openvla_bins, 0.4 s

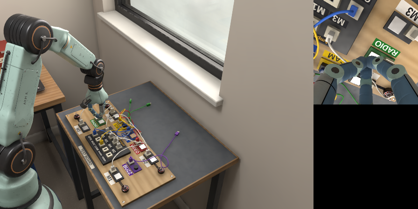R -258 48 1327, 0 79 61, -55 -51 66, 0, tips 0 -5 148, 5 4 149, -6 4 149. Base. Camera 934, 0 -79 -61

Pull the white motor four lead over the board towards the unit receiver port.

125 136 132 128 128 128 18 128 128 128 128 128 128 128 128 128 128 128 128
